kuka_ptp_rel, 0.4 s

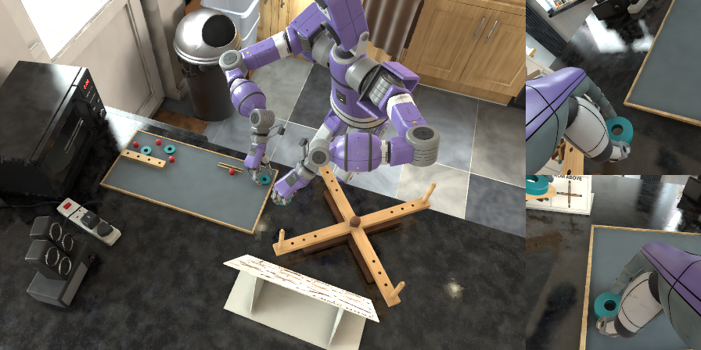R joints 93 31 -85 110 42 -58 85, 492 62 23, -8 41 -91, 98 19 0, 22, tips 16 20 124, 15 71 125, 7 44 67, -10 40 59. L joints 143 58 -122 111 75 -52 50, 540 221 133, 0 0 -100, -99 16 0, 23, tips 16 -20 125, 15 -71 125, 7 -45 63, -10 -44 56. Torso joints 460. Base. Camera 1072 738 1345, -37 -43 -82, -77 64 1

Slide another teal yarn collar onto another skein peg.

R: PTP_REL {A1 5.96, A2 0.19, A3 1.69, A4 2.80, A5 7.54, A6 -2.82, A7 -1.82}
R: GRIP(7.2)
R: SET_thumb({thumb_x -1.7, thumb_y -9.2, thumb_z 2.7})
R: SET_index({index_x -1.2, index_y 9.7, index_z 3.3})
R: SET_middle({middle_x 0.0, middle_y 1.1, middle_z -3.4})
R: SET_ring({ring_x 0.0, ring_y 1.0, ring_z -1.7})
L: PTP_REL {A1 3.03, A2 10.14, A3 0.09, A4 0.13, A5 0.59, A6 -2.25, A7 -1.57}
L: GRIP(7.7)
